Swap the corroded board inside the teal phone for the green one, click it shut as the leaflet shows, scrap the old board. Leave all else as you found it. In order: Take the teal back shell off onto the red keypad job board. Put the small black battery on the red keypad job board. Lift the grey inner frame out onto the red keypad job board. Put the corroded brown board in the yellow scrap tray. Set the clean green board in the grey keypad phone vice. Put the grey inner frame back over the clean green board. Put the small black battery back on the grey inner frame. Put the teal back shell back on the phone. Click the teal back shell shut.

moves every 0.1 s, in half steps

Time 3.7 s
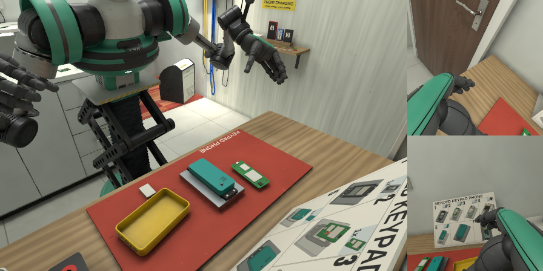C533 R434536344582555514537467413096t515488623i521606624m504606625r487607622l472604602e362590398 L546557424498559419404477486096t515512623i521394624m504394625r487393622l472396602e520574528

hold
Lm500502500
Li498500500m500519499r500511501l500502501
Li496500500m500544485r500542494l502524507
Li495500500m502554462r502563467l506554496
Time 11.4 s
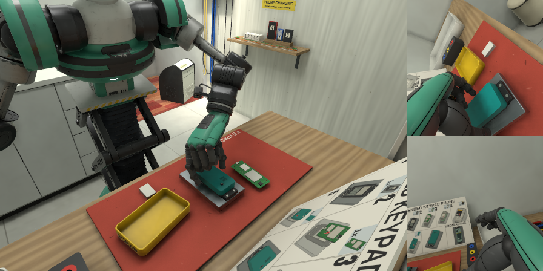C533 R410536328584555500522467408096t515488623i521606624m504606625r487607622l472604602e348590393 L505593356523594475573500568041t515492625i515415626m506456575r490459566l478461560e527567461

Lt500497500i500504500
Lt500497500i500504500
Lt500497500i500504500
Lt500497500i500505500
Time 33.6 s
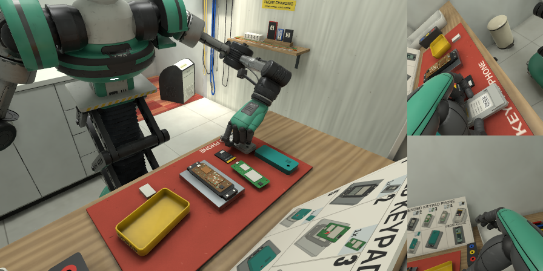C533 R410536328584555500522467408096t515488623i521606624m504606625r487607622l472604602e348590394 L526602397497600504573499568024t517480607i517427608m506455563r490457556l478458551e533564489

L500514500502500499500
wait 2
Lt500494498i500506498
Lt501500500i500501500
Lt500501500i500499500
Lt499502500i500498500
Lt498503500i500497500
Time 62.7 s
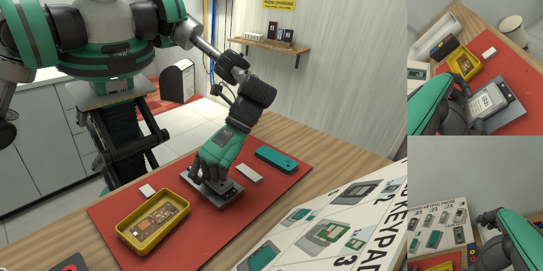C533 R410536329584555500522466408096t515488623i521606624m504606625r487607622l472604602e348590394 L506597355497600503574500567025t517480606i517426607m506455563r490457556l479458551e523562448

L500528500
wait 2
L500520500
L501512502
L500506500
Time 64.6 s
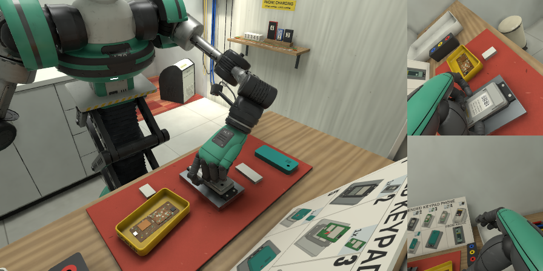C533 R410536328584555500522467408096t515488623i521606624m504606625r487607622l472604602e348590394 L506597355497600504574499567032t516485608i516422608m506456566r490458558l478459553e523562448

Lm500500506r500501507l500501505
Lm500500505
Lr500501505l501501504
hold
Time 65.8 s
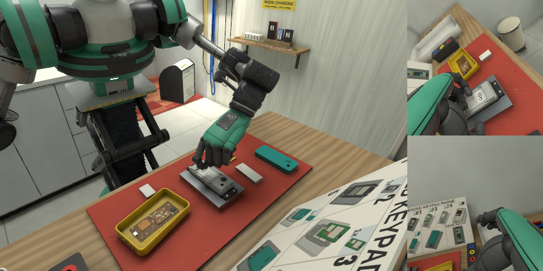C533 R410536328584555500522467408096t515488623i521606624m504606625r487607622l472604602e348590394 L508591362498600503574499567031t516485608i516421608m506457574r490460566l479461560e527561455

L532514587498498499500
L531518583498498499500e525506591
L526524572498500499500
L518530551
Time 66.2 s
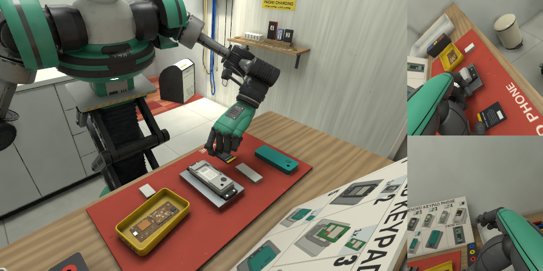C533 R410536328584555500522467408096t515488623i521606624m504606625r487607622l472604602e348590394 L515596380500600500573500568031t516485608i516421608m506457574r490460566l479461560e532564474

L510534528
L503528512500500500500
L501514504
hold
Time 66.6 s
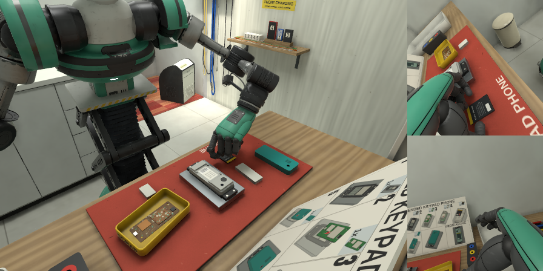C533 R410536328584555500522467408096t515488623i521606624m504606625r487607622l472604602e348590394 L516600382500600500573500568031t516485608i516421608m506457574r490460566l479461560e532565478

hold
hold
L498512501
L498522501
L498516501
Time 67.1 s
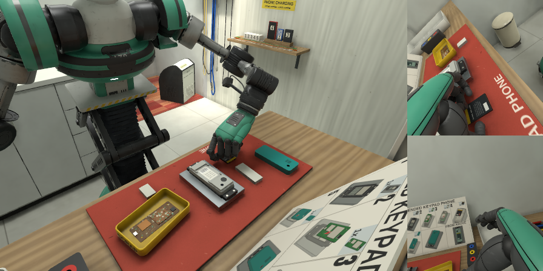C533 R410536328584555500522467408096t515488623i521606624m504606625r487607622l472604602e348590394 L516603382500600500573500568031t516485608i516421608m506457574r490460566l479461560e532566479

hold
L500500500
hold
Lt500498498i501503499
Lt500496498i501505499
L500500500t500496499
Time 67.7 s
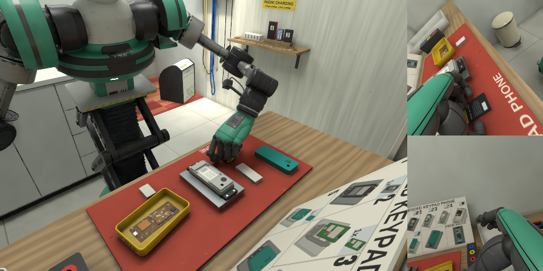C533 R410536328584555500522467408096t515488623i521606624m504606625r487607622l472604602e348590394 L516603382500600500573500568028t516483607i516424608m506457574r490460566l479461560e531566479

Lt500495500i500505500
Li500505500
Lt501497500i501505500
Lt501498500i501505500
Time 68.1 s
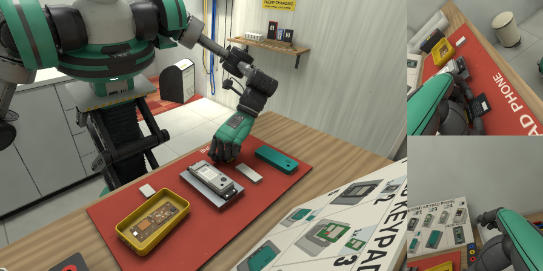C533 R410536328584555500522467408096t515488623i521606624m504606625r487607622l472604602e348590394 L516604382500600500573500568020t517478607i517430607m506457574r490460566l479461560e531566479

Li500505500
Lt500497500i500505500
Lt500500499i500501499
L500500500t500497498i501503498m500500499r500500499l500500499
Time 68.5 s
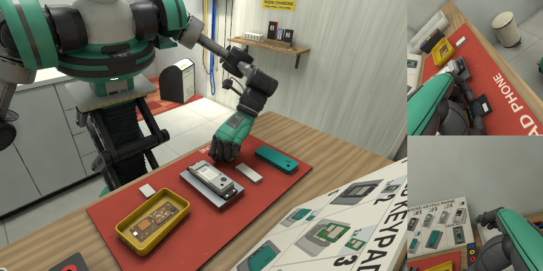C533 R410536328584555500522467408096t515488623i521606624m504606625r487607622l472604602e348590394 L516603382500600500573500568018t517478607i517433608m506457574r490460566l479461560e531566479

Lt500495498i501505498m500500497r500500497l501500497
Lt500494498i501506498
Lm500500497r500500497l501500497
Lm500500497r500500497l500500497
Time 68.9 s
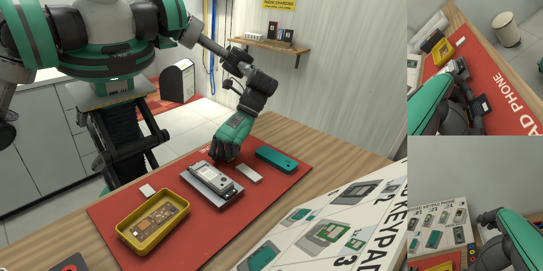C533 R410536328584555500522467408096t515488623i521606624m504606625r487607622l472604602e348590394 L516603382500600500573500568017t517476607i517432608m506457571r491460563l479461557e531566478

Li501507497m500500497
Lm500500497r499500497l500500498
L500498500m500500497r499500497l500499498
L500490500
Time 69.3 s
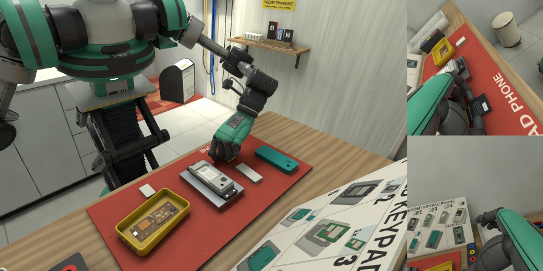C533 R410536328584555500522467408096t515488623i521606624m504606625r487607622l472604602e348590394 L516603382500600500573500568017t517476607i517432608m506456567r490460559l479461554e531566478

L499480498m500500497r500499498l500499498
L494472487498500501500
L489466474494500502500
L479464454490502501500m500499499r500499499l500499499
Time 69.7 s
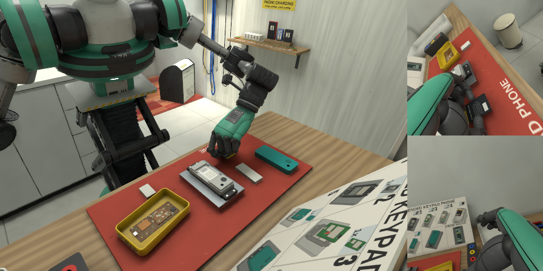C533 R410536328584555500522467408096t515488623i521606624m504606625r487607622l472604602e348590394 L515599380500600499574501568017t517476607i517432608m506456564r490459557l478460552e532565476

L472466437485502500500
L468468428484500500500
L468468428482500501500m500499499r500499499
L472472435482502503500
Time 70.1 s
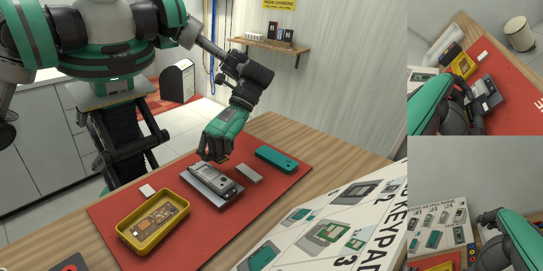C533 R410536328584555500522467408096t515488623i521606624m504606625r487607622l472604602e348590394 L508591365499599487574510566018t517476607i517432608m506455563r490458556l478459551e529566465

L477480446486502502500
L484496463490500501500
L490512478
L495512491
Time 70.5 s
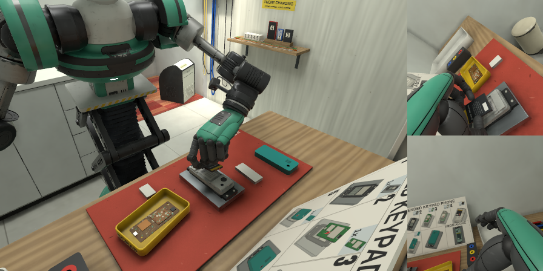C533 R410536328584555500522467408096t515488623i521606624m504606625r487607622l472604602e348590394 L504590356497598480574515565018t517476607i517432608m506455562r490458556l478459551e526566459

hold
hold
hold
hold
L500504500500498500500
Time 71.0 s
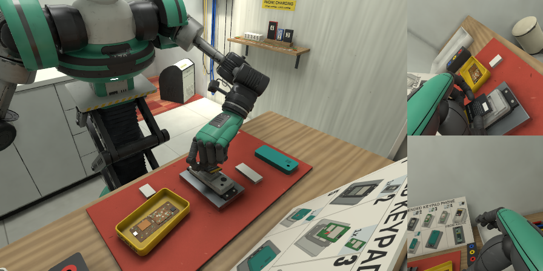C533 R410536328584555500522467408096t515488623i521606624m504606625r487607622l472604602e348590394 L504590355497598480574515565018t517476607i517432608m506455562r490458556l478459551e526567459

L499510498502496501500
L499512498
L498510501
L499506502
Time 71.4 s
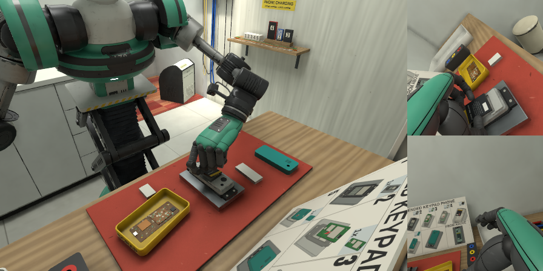C533 R410536328584555500522467408096t515488623i521606624m504606625r487607622l472604602e348590394 L504593355497598481573515567018t517476607i517432608m506455562r490458556l478459551e526567459

L499502502
L499502502504500505500
L497502503509500510500
L498504501514500513500
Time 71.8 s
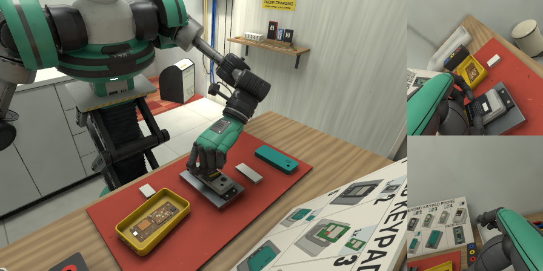C533 R410536328584555500522467408096t515488623i521606624m504606625r487607622l472604602e348590394 L503593356493599485572516567018t517476607i517432608m506455562r490458556l478459551e525568459

L500504500514500513500
L502502499508500508500
L502500501
L503500503
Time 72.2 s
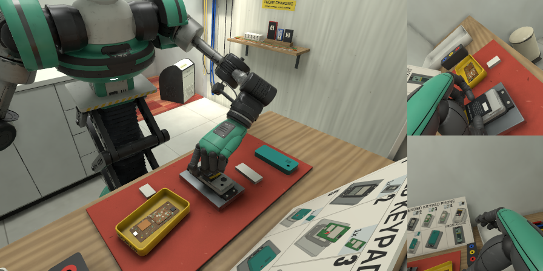C533 R410536328584555500522467408096t515488623i521606624m504606625r487607622l472604602e348590394 L504594356488599490572516568018t517476607i517432608m506455562r490458556l478459551e525567456

L503500503501500498500
L502500501507500494500
L500502500511500489500
L500504500514500484500
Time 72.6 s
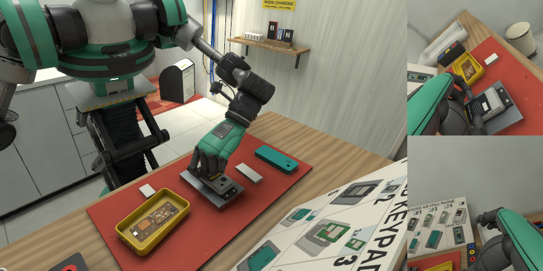C533 R410536328584555500522467408096t515488623i521606624m504606625r487607622l472604602e348590394 L504595356494600496572507569018t517476607i517432608m506455562r490458556l478459551e525565454

L499504498514500484500t499496498r499499500
hold
hold
L500500500
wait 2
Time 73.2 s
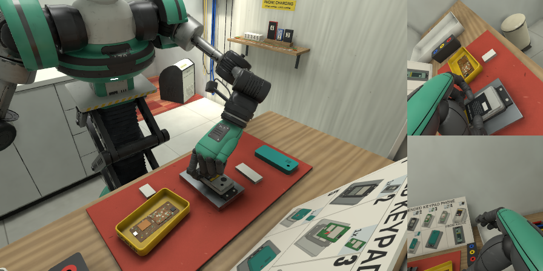C533 R410536328584555500522467408096t515488623i521606624m504606625r487607622l472604602e348590394 L504595356499600501573500569018t517476607i517432608m506455562r489457556l478459551e524563451

Lt499498499i500504499
Lt500499500i500501500
Lt500501500i500499500
Lt500502500i500498500
Lt500503500i500497500
